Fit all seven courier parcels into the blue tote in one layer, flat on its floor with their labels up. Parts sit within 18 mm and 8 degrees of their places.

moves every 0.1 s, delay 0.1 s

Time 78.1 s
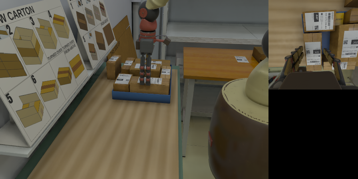C528 R514607482499600500516500599081e577464441

R488460515501500504540
R484469525501500506537
R480482533501501508500
R478495539502502509500
R476502543503502510500
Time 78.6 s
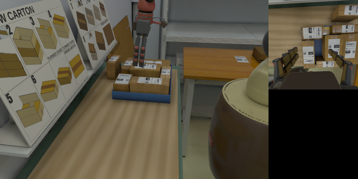C528 R506591492489599502516500599120e581460441

R477507543503501511500
R477509543503501511500
R478510543503501511500
R477511543503502511500
R477512542503502511500
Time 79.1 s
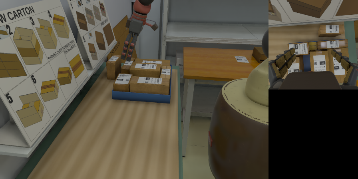C528 R492595516471596505519500598131e575468454

R477513541503501511500
R479514539503501510500
R481513534502502509500
R485510524502501507500
R491506515502501505500
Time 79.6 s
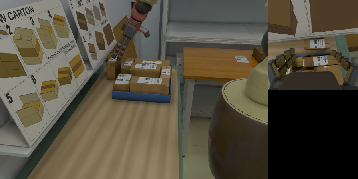C528 R479603538456589509521501598131e568480468

R496502506
hold
hold
hold
hold
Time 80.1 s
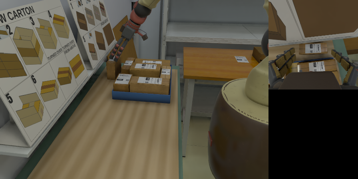C528 R477605542452587511522500597131e567484470

hold
R497506500500499500500
R493513501500499500476
R491515501
R493511501
